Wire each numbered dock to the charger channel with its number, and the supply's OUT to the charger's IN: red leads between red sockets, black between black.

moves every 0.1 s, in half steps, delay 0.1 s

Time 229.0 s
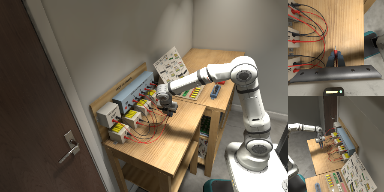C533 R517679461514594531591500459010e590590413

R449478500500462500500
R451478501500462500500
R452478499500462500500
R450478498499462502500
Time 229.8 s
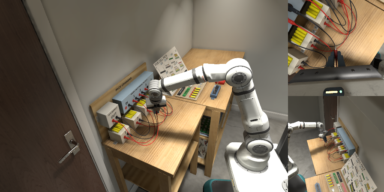C533 R496670461496594534599500514010e584592414

R453478497500462500500
R450478498500462500500
R450478498499462502500
R451478496499462502500
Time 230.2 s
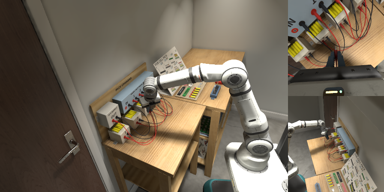C533 R486665460487594531591500540010e581594415

R451478496500462500500
R453480497500462500500
R452484499500462500500
R451488503500462500500
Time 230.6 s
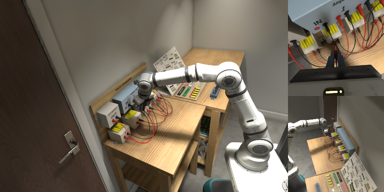C533 R477662459479594527579500561010e577596416

R451500509500464500500
R451510515499468502500
R456516519499474502500
R462516519500480500500
